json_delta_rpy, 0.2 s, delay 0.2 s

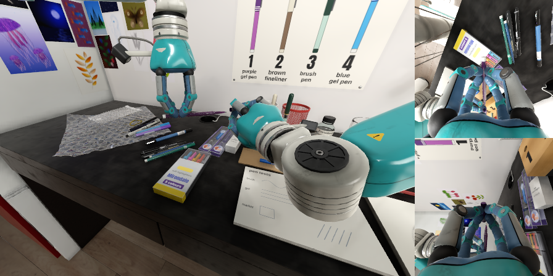R 500 -21 139, 94 34 1, -23 67 -70, 7, tips 0 -10 121, 10 0 124, 0 11 123, -10 0 122. L 459 110 145, -10 -3 -99, 42 91 -6, 7, tips 0 11 123, 11 0 122, 0 -10 122, -11 0 122. Camera 167 11 253, 86 11 -50, 12 -99 0

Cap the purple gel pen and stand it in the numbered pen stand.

{"right": {"grip": 0.00}, "left": {"position": {"x": 4.1, "y": -11.1, "z": 0.4}, "grip": 0.00, "thumb": {"thumb_x": 0.0, "thumb_y": -1.4, "thumb_z": -0.5}, "index": {"index_x": 0.0, "index_y": 1.0, "index_z": 0.0}, "ring": {"ring_x": -0.7, "ring_y": 1.0, "ring_z": 1.0}}}
